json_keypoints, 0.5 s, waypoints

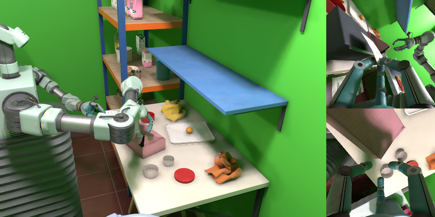R 521 -165 160, 17 -4 -99, 45 -88 11, 44, tips 0 -30 146, 26 15 146, -25 15 146. L 422 197 105, 60 -80 -3, 2 -2 100, 0, tips 0 9 146, 6 -3 146, -6 -3 146. Base. Camera 133 -1230 846, 38 81 -44, 91 -42 1
{"right": {"points": [501.0, -160.7, 278.1, 506.7, -137.4, 156.3, 535.5, -193.5, 163.5], "thumb": [0.0, -30.3, 146.2], "index": [25.5, 14.8, 146.3], "middle": [-25.4, 15.0, 146.4]}, "left": {"points": [350.2, 293.1, 108.7, 422.3, 196.8, 114.7, 421.9, 197.3, 94.7], "thumb": [0.0, 9.0, 146.1], "index": [5.8, -3.2, 145.8], "middle": [-5.9, -3.2, 145.9]}, "base": [0.0, 0.0, 0.000]}

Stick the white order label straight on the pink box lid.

{"right": {"points": [457.4, -104.8, 279.6, 470.6, -93.9, 156.2, 529.4, -117.7, 178.7], "thumb": [0.0, -31.6, 146.1], "index": [27.6, 16.1, 146.2], "middle": [-27.2, 16.2, 146.3]}, "left": {"points": [350.4, 293.3, 108.5, 422.5, 197.1, 114.5, 422.1, 197.6, 94.5], "thumb": [0.0, 1.1, 142.1], "index": [-3.5, 2.1, 139.6], "middle": [4.5, 2.0, 139.3]}, "base": [-0.1, 0.0, 0.000]}
